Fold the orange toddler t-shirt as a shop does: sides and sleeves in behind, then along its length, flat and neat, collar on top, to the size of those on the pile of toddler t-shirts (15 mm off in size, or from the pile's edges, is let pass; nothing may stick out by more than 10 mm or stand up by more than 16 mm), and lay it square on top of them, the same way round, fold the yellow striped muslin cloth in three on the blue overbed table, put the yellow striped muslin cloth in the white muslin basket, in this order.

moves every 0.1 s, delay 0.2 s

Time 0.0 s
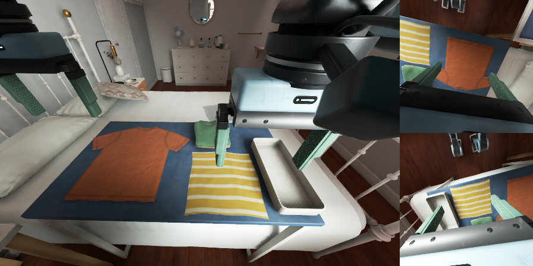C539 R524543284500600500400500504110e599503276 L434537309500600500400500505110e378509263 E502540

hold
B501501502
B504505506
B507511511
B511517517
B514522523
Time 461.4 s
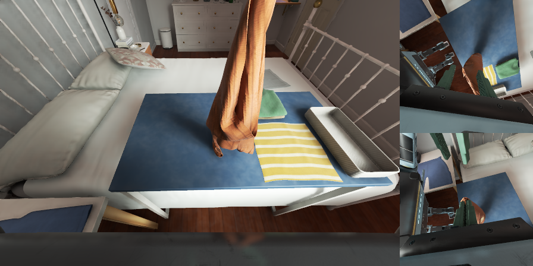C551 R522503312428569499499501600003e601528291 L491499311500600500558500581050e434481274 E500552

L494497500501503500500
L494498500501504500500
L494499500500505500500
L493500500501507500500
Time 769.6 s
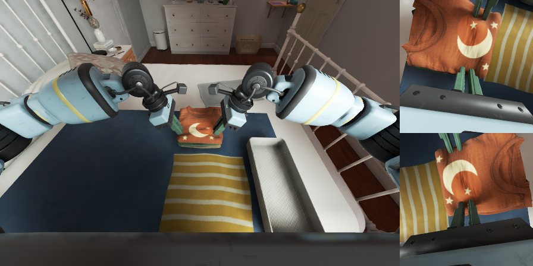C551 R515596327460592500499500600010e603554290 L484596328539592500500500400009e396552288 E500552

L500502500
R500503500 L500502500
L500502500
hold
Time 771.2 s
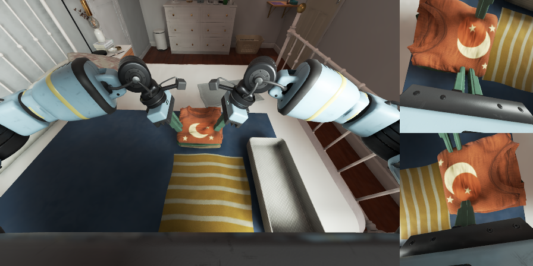C551 R515591327461592500499500600003e603552291 L484591328539592500500500400003e396549288 E500552

R499496498500500502500 L500494498500500499500
R496499494499500503500 L503498493500500497500
R492500489500500504500 L505500488500500495500
R490500487500500505500 L506501485500500495500
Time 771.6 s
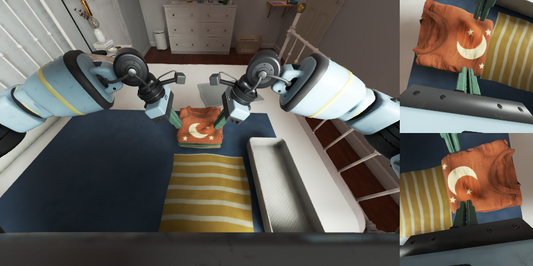C551 R514588326458591499499501600004e603551290 L484588326541591500500500400003e396548288 E500552

R491500487500501505500 L506500484500500495500
R494501491500500504500 L505500488500500496500
R497502495500500503500 L503501493500500497500
R499506498 L501506497499500498500
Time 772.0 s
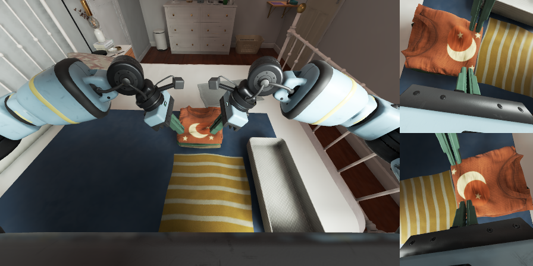C551 R510588321452588500500500600004e605554289 L487588320547588501500501400003e393551286 E500552

R500510500 L500510499
R500513500 L500513500
R500513500 L500514500
R500512500 L500513500
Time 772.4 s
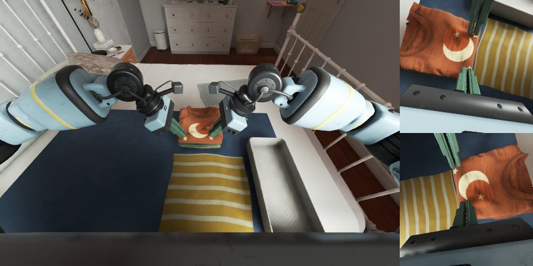C551 R510592320451587500500500600004e606556288 L487591319549587500500500400003e392553285 E500552

R500510501 L500510500
R500506500 L500506500
hold
hold
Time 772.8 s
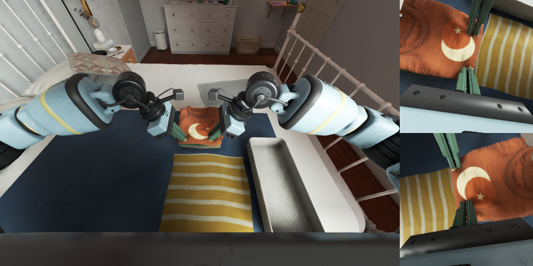C551 R510596320451587500500500600004e606558288 L487595319549587500500500400003e392555284 E500552

hold
hold
hold
hold
hold
R501503500 L499502500
L499503500
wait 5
L500503500
hold
hold
hold
hold
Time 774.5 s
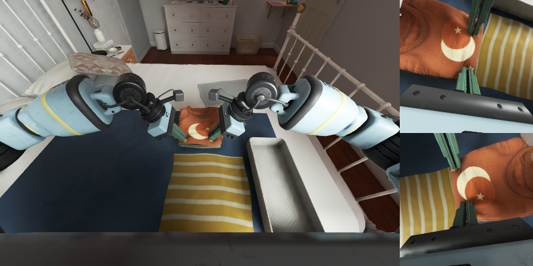C551 R510596321451587500500500600004e606558288 L487596319549587500500500400003e392556284 E500552

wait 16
R500498500 L500498500
R500492500 L500493500
R500487500 L500488500
R500483500 L500485500
R502481501 L500483500
R505481502500500499500 L498482501
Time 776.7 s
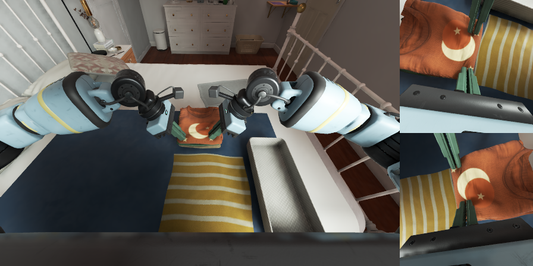C551 R510592320451587500500500600004e606555288 L487592319549587500500500400003e392553285 E500552

R511481505 L495481503500500501500
R517482507500500499500 L491481505500500502500
R520484509500500498500 L488483507
R520486509 L487485508500500501500
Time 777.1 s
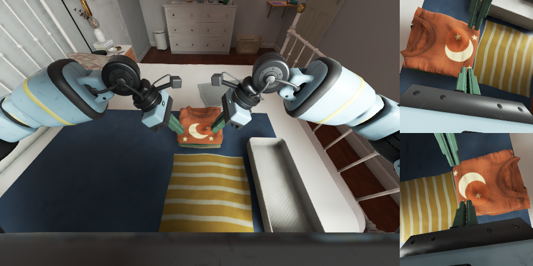C551 R513583322452588500500500600004e608551288 L486584320548588500500500400003e392549285 E500552

R519489509500500498500 L486488508500500501500
R519491508 L487489507500500501500
R517493507500500498500 L487491507500500501500
R515495506 L488494507
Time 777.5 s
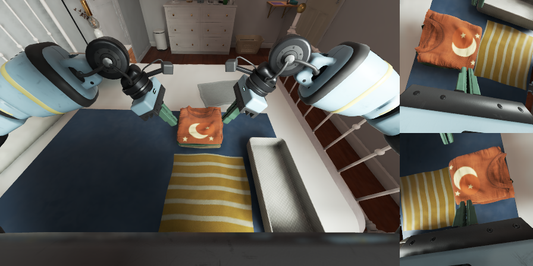C551 R522578326455589500500500600004e611548286 L480578324547589500501500400003e390546284 E500552

R513497505500499499500 L489496506500500501500
R511498505500500499500 L491497505
R506499503500500499500 L495499503
hold
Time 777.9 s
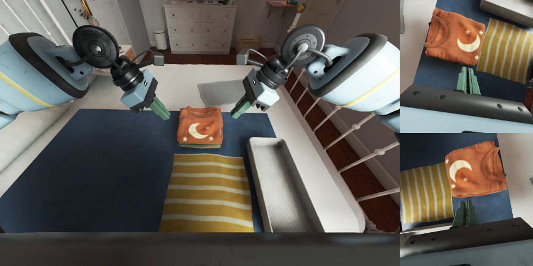C551 R528576329456590500500500600004e613547285 L475575326545589500500500400003e388545283 E500552

R500500500 L500500500
hold
hold
hold
B499500504
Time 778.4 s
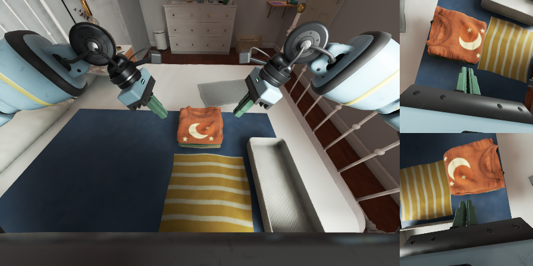C551 R529575329457590500500500600004e613547285 L474575327545589500501500400003e388545283 E500552

B495501516
B489502532
B484502548
B480502559
B478503566
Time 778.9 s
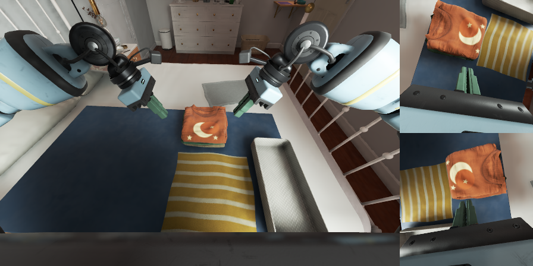C551 R529576329457590500500500600004e610547286 L474575327545589500501500400003e386545279 E500552

B477503567
B478503564
B481502556
B486502544
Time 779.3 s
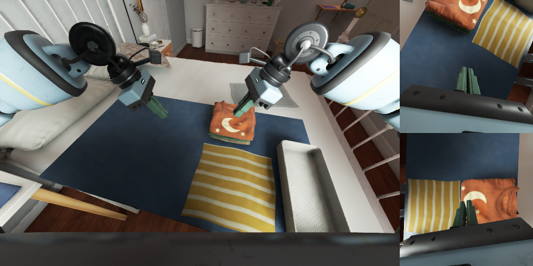C551 R529575329457590500500500600004e610547286 L474575327545589500501500400003e386545279 E500552

B491501528
B496500511
hold
hold
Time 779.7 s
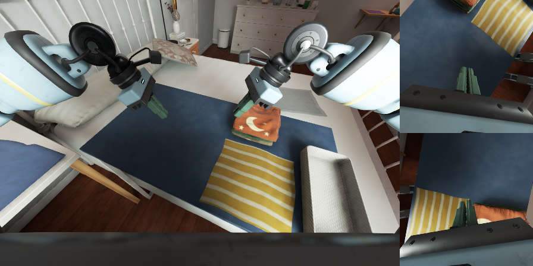C551 R529575329457590500500500600004e613547285 L474575327545589500500500400003e389545283 E500552

hold
L499500500
hold
hold
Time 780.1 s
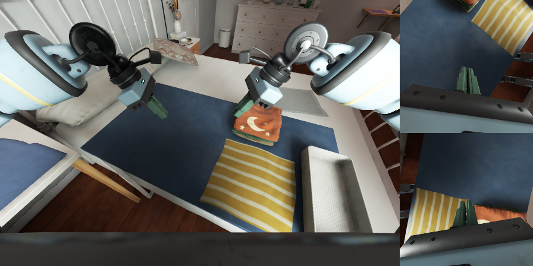C551 R529575329457590500500500600004e613547285 L474575327545589500501500400003e388545283 E500552

hold
R500500500500498499526 L498500496501505501527
R499500499501495498500 L496500491501510502500
R498500499501493498500 L496500489502512503500
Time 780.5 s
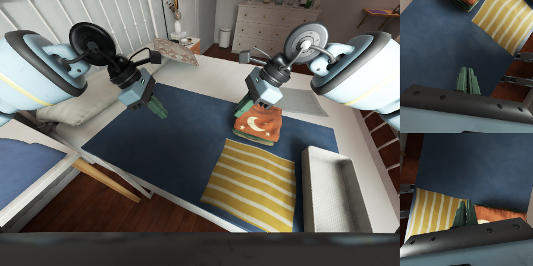C551 R529575329457590499499500600010e612547285 L474575326545589499498501400008e388545283 E500552

R499500499501493498500 L496500489502513503500
R499500499501493497500 L497501489502513503500
R499501499501493497500 L497501489502513503500
R499501498501493497500 L497501488502514503500
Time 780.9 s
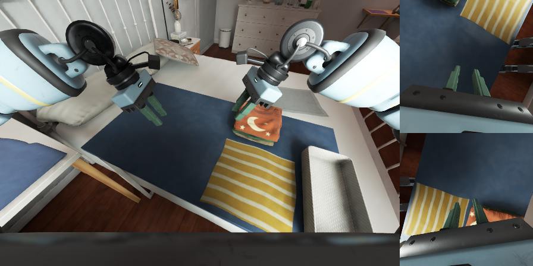C551 R529575329461592497488499599030e610546287 L472575321540591494479503402030e388545283 E500552

R499501498501493497500 L497501488502515503500
R499501499501493497500 L498502488502515504500
R499501499501492497500 L498502488502515504500
R499501499501492497500 L499502487502516504500
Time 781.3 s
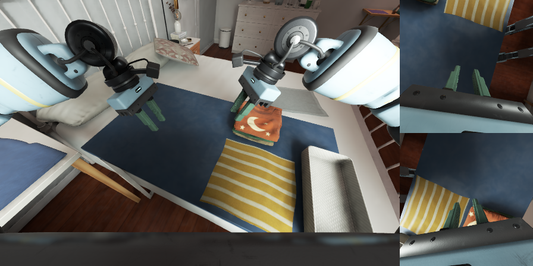C551 R528576328465594494477498597030e608545288 L471576316533594489458504409030e389545284 E500552

R499501498501492497500 L499502487502516504500
R499501498501491496500 L499503487502516504500
R499502499501491496500 L500504487502517504500
R499502499501491497500 L500504487502518504500e506496504
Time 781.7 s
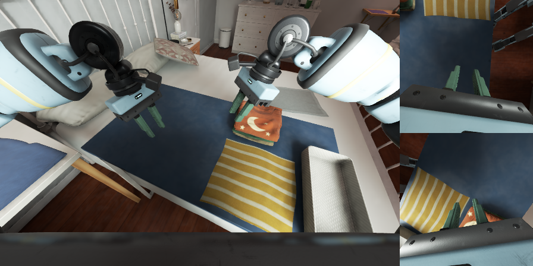C551 R528576327471595491465498594030e605544290 L470577311525596485437504422030e390544285 E500552

R499502498501491497500 L501503487502517504500
R500502498501491496500 L502503487503517504500
R500502498502491496500 L502504487503518504500
R499502499502491496500 L503504487503518504500
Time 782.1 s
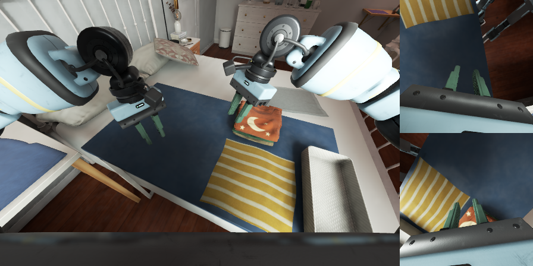C551 R528577327478597489452499588030e602544292 L471579305515598484419502442030e393543286 E500552

R499502499502491496500 L504504488503518503500
R499503498503490496500 L506505487503517501500
R500504498504489495500 L508506485504517500500
R500505498504489495500 L512507483504517500500
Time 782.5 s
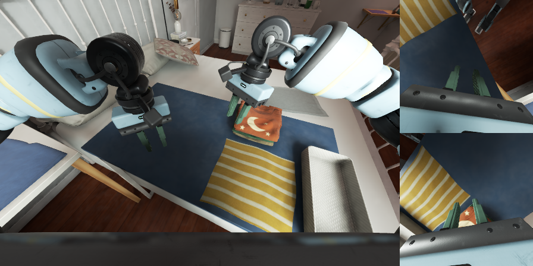C551 R527578326485598490440499580030e600543293 L473581299506599486406501466030e396544288 E500552

R500505498504490495500 L515507482504517500500
R500505498504490495500 L516508482504517500500e513500507
R500506498504489495500 L517509483504517500500
R501507498504489495500 L518509484504516500500
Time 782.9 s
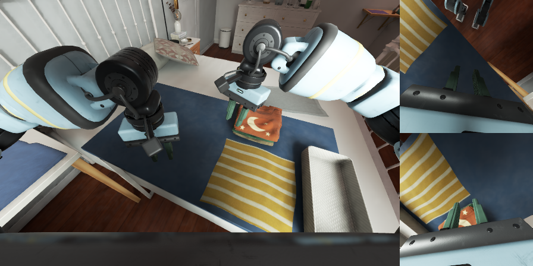C551 R527581325494600495428499569030e598542294 L479584291503600491400503491030e401545291 E500552

R501507498504490495500 L519509485504516499500
R500507498504490496500 L519509486503517499500
R500508498504491496500 L518510488503516500500
R500508499503493497500 L517510490503512500500
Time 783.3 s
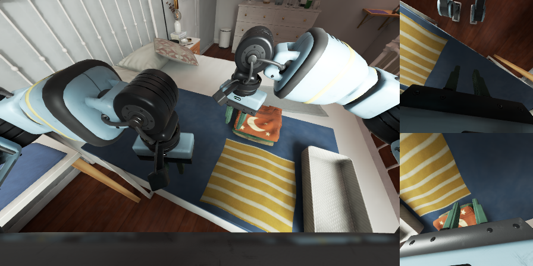C551 R528584324501600501418501557030e597542294 L487588285502600496401503517030e410546295 E500552

R500509499502494498500 L516509492502509500500
R500511498500496499500 L515509494501506500500
R501512499500497499500 L514510495500504499500
R501513499500497500500 L513511494500503499500
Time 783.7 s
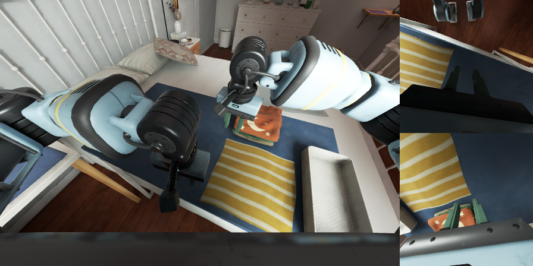C551 R528588324504600504413502549030e597544294 L494592281502600499405502531030e418548297 E500552

R500513499500497500500 L513510494500503500500
R500514499500498500500 L513510495500503500500
R500515499500498500500 L513510496500503500500
R500515499500498500500 L512510496500503500500
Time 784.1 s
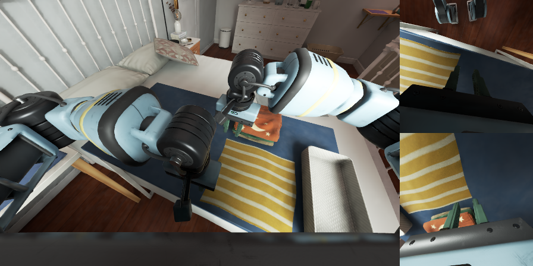C551 R528593323505600504411502545030e597547294 L500596279502600499407502536030e424551298 E500552

R500514500500498500500 L511510496500503500500
R500514499500498500500 L511510497500503500500
R500513499500498500500 L510508498500503500500
R500508500 L506505499
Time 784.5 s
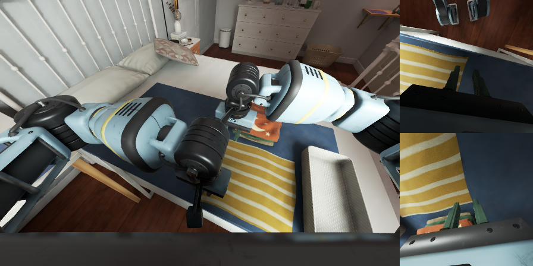C551 R528600323504600504410502543030e597550293 L505601277502600499408502540030e430554299 E500552

hold
R500500500 L500500500
hold
L500500500
R500502500 L500502500
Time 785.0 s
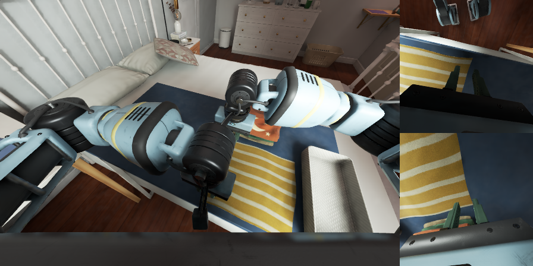C551 R528602323504600504409502542030e598551293 L506602277502600499409502542030e431554299 E500552

R500504500 L500504500
R499506500 L501506499
R499507501 L501507499
R499507501 L501507500
R499507500 L501507500500499499500
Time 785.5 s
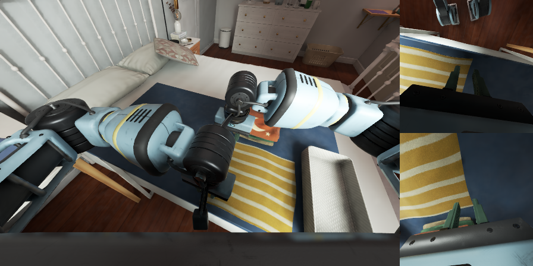C551 R528604323504600504409502542030e597552293 L506604276502600499409502542030e431556298 E500552

R499506500 L501506499
R499505500 L500505499
hold
hold
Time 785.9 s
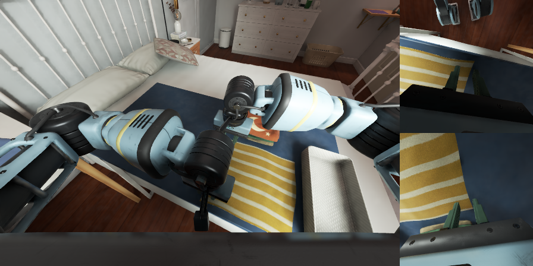C551 R527607323504600504409502542030e597553293 L507607276503600499409503541030e431557298 E500552

hold
R501501500 L500501500
R501502500
R500503500 L500502500
R500503500 L500502500
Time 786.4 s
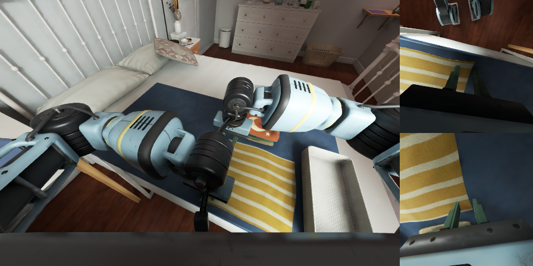C551 R527607323504600504409502542030e597554293 L507607276503600499409503541030e431558298 E500552

R500503500 L500502500
R500503500 L500502500
R500503501 L500502500
R500503501 L500502500
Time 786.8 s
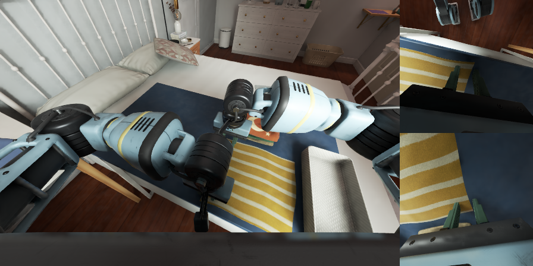C551 R527609323504600504409502542030e597554293 L507608276503600499409503541030e431558298 E500552

R500503500499500500500 L500502501
hold
R500503500500500500500
hold
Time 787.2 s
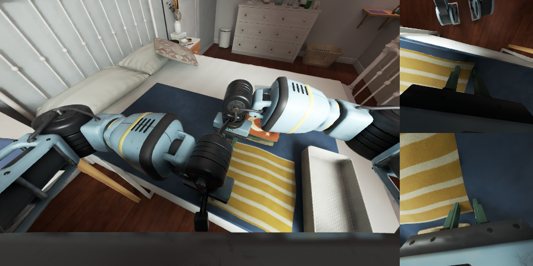C551 R527609323504600503409503542030e597554293 L507609276503600499409503541030e431558298 E500552

hold
R501503500500500500497 L500502500500500500497
R502503500 L501502500
R502503500500500500497 L501502500500500501497
R502503500 L502502500
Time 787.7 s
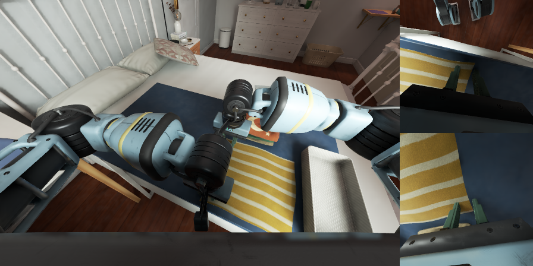C551 R528609323505600503409503541027e597554293 L507609276503600499409504541027e431559298 E500552

R502503499500500500497 L502502499501500501497
R503503499 L502502499
R503503499500500500497 L502502499500500500497
L502502499
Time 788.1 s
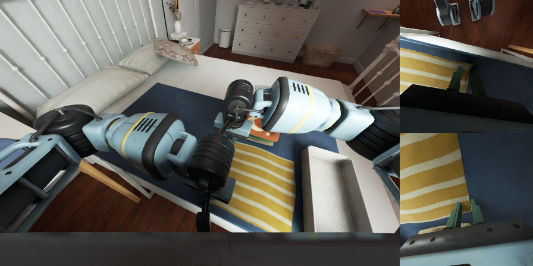C551 R528609323505600503409503541021e598554293 L508609276503600499409503541021e432558298 E500552

R502503500500500500497 L502502499500500500497
R503502499 L502502499
R503503499500500500497 L502502499500500500497
R503503499 L502502499
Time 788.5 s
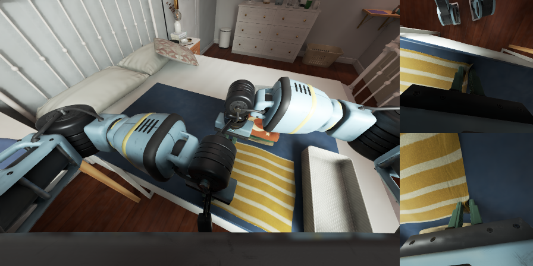C551 R529609322505600503409503541015e598554293 L509609276503600499409503541014e433559298 E500552

R503503499500500500497 L502502499500501500497
L502502499
R502502500500500500497 L501502500500500501497
L501502500
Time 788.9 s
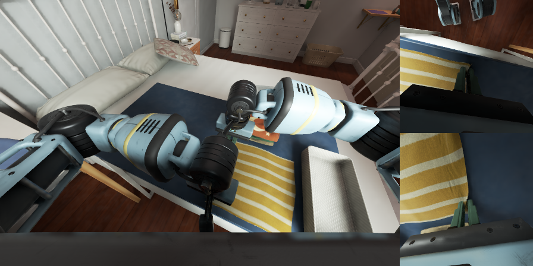C551 R530609322504600503409503541008e599554292 L509609275503600499409503541006e434559298 E500552

R501503500
hold
hold
L500502500500500500507
hold
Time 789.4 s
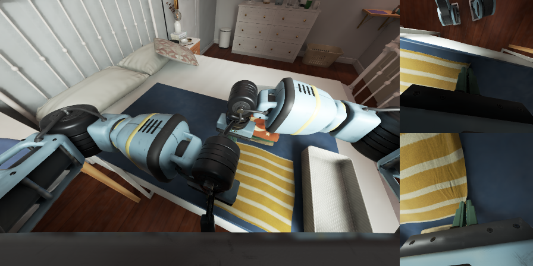C551 R530609322504600503409503541004e599554292 L510609275503600499409503541003e434559298 E500552

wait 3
R499501501500501500497 L499500501500500500505
R497499502 L497498502500500501500
R495497503501500501500 L494496503501500502500
R492495504502500502500 L492495503501500502500
R489496505 L489496504
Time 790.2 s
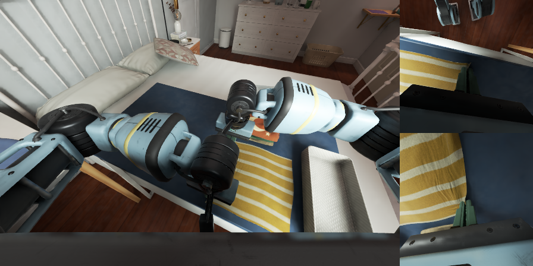C551 R529608322504600504409502542003e598554292 L508608276501600500409501541003e433557298 E500552

R486498507500501501505 L486498506
R483499509500500500500 L483499508
R481499510 L480499510
R478499511 L477499510
